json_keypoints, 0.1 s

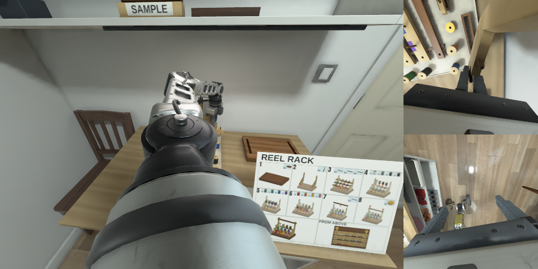R 387 -315 264, 0 0 -100, 0 -100 0, 110. L 240 733 133, 0 1 -100, 66 75 1, 11. Base. Head 80 37. Camera 55 86 562, 14 79 -60, 98 -17 0
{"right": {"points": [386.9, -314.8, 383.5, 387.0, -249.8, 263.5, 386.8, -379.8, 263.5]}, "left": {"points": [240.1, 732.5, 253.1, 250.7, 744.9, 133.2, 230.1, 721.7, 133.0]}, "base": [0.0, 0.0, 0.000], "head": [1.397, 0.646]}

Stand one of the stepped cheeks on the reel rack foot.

{"right": {"points": [386.9, -315.0, 383.4, 387.0, -250.0, 263.4, 386.8, -380.0, 263.4]}, "left": {"points": [251.1, 725.3, 253.9, 259.3, 732.2, 134.0, 243.8, 719.6, 133.9]}, "head": [1.395, 0.646]}
